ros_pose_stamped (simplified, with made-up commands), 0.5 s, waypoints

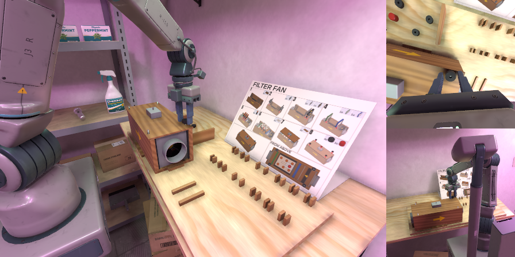R 489 63 177, 0 0 -100, 29 -96 0, 35. Base. Camera 210 -458 416, 46 78 -42, 85 -53 -4
pose: {position: {x: 0.4888, y: 0.0629, z: 0.1768}, orientation: {x: 0.989, y: 0.149, z: -0.001, w: 0.001}}
gripper: {position: 0.0354}
base: {forward: 0.0000, left: 0.0000, turn_left: 0.000}

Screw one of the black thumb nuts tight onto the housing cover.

pose: {position: {x: 0.4885, y: 0.0634, z: 0.1770}, orientation: {x: 0.760, y: 0.649, z: -0.001, w: 0.001}}
